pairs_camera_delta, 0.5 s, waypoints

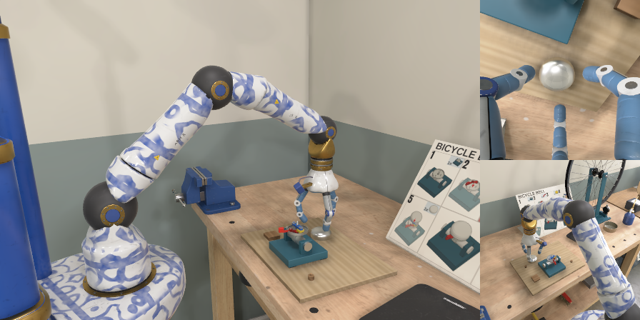R 220 164 1106, 3 96 27, -19 -26 95, 67, tips 0 -43 146, 35 20 146, -35 20 146. Base. Camera 527, -4 -96 -27

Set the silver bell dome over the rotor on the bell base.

position x=+1 y=+4 z=+3 rotation rx=+0.1 ry=-3.5 rz=-1.5 grip=+3 thumb thumb_x=+0 thumb_y=+0 thumb_z=+0 index index_x=+1 index_y=+1 index_z=+0 middle middle_x=-1 middle_y=+1 middle_z=+0 | base forward=+0 left=+0 turn_left=+0.0
